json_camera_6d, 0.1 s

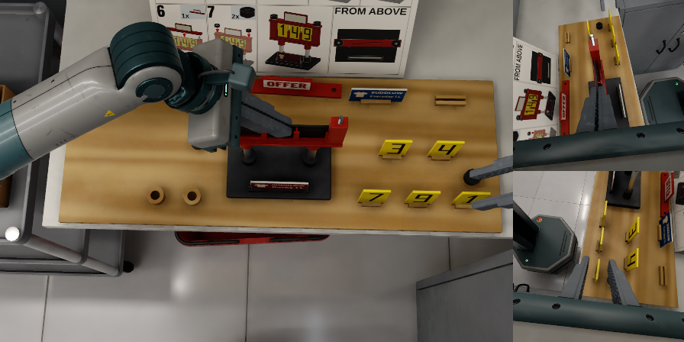R 332 27 945, -54 23 81, 3 -96 29, 36. L 34 -61 901, 59 21 78, -3 97 -24, 2. Base. Camera 1040, -3 -24 -97
{"right": {"position": [0.332, 0.027, 0.945], "rotation": [-0.841, -0.177, -0.510, 0.029, -0.958, 0.285], "gripper": 0.036}, "left": {"position": [0.034, -0.061, 0.901], "rotation": [0.804, -0.121, -0.582, -0.029, 0.970, -0.243], "gripper": 0.002}, "base": [0.000, 0.000, 0.000]}

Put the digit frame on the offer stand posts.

{"right": {"position": [0.333, 0.027, 0.945], "rotation": [-0.842, -0.177, -0.510, 0.029, -0.958, 0.285], "gripper": 0.036}, "left": {"position": [0.033, -0.060, 0.903], "rotation": [0.803, -0.122, -0.583, -0.029, 0.970, -0.243], "gripper": 0.000}, "base": [0.000, 0.000, 0.000]}
